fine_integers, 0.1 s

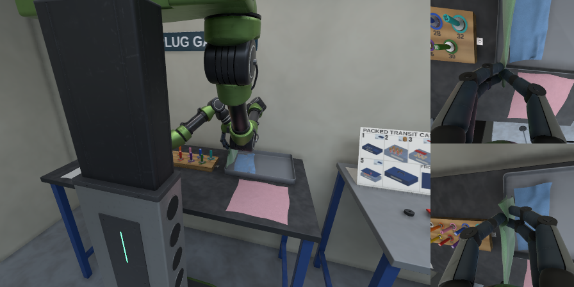R 684 -146 156, 20 22 -96, 5 -98 -21, 0, tips 0 -3 144, 12 18 146, -12 10 146. L 490 -143 156, 16 1 -99, 0 -100 -1, 0, tips 0 6 145, 12 -6 147, -12 -8 146. Base. Camera -486 -344 577, 89 26 -38, 28 -96 1
68393,-14560,15578,-29081,-387,-3048,34,0,-323,14442,1151,1849,14571,-1152,993,14628,48951,-14328,15612,-31235,0,-2437,0,0,599,14514,1151,-624,14685,-1152,-771,14632,0,0,0

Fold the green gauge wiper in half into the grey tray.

70943,-14712,14653,-29223,-310,-3226,0,0,137,14223,1152,1848,14557,-1151,415,14434,51525,-14484,14731,-31243,0,-2622,19,0,35,14264,1151,-115,14485,-1152,-386,14460,7,-9,-2
